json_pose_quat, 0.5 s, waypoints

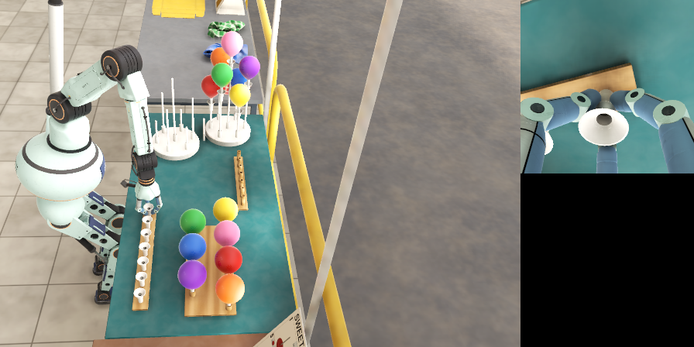R 211 -290 36, 0 0 -100, 83 56 0, 11, tips 0 -15 146, 10 6 146, -12 7 146. Base. Camera 143 -1703 1435, 26 72 -65, 96 -27 8
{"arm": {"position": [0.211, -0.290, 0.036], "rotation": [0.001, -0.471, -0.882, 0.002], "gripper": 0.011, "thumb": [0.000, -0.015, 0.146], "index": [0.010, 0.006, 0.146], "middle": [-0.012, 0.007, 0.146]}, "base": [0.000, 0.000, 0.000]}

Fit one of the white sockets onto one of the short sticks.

{"arm": {"position": [0.212, -0.283, 0.094], "rotation": [0.000, -0.487, -0.873, 0.003], "gripper": 0.000, "thumb": [0.000, -0.005, 0.141], "index": [-0.003, -0.001, 0.138], "middle": [0.001, -0.001, 0.138]}}
